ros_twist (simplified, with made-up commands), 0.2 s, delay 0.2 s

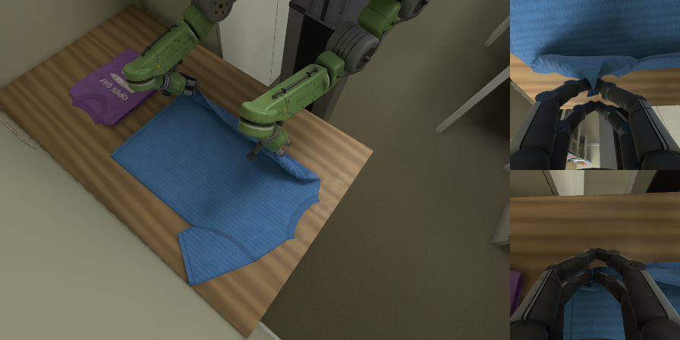R 318 -276 803, -69 -4 -73, -6 100 0, 0, tips 18 -3 147, 18 6 148, -18 4 145, -18 -12 145. L 328 151 862, -40 2 -92, -4 -100 0, 0, tips 18 4 147, 18 -11 146, -18 -5 148, -18 5 147. Base. Camera 694 369 1576, -32 -27 -91, -67 75 1

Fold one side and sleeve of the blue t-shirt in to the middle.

right_twist: {linear: {x: 0.024, y: -0.003, z: -0.006}, angular: {x: -0.02, y: 0.16, z: 0.00}}
right_gripper: {position: 0.000}
right_thumb: {thumb_x: 0.000, thumb_y: 0.000, thumb_z: 0.000}
right_index: {index_x: 0.000, index_y: 0.000, index_z: 0.000}
right_middle: {middle_x: 0.000, middle_y: 0.000, middle_z: 0.000}
right_ring: {ring_x: 0.000, ring_y: 0.000, ring_z: 0.000}
left_twist: {linear: {x: 0.070, y: 0.009, z: -0.037}, angular: {x: 0.02, y: 0.21, z: -0.13}}
left_gripper: {position: 0.000}
left_thumb: {thumb_x: 0.000, thumb_y: -0.014, thumb_z: -0.007}
left_index: {index_x: 0.000, index_y: 0.020, index_z: -0.012}
left_middle: {middle_x: 0.000, middle_y: 0.024, middle_z: -0.017}
left_ring: {ring_x: 0.000, ring_y: -0.023, ring_z: -0.016}
cmd_vel: {linear: {x: 0.000, y: 0.000}, angular: {z: 0.00}}
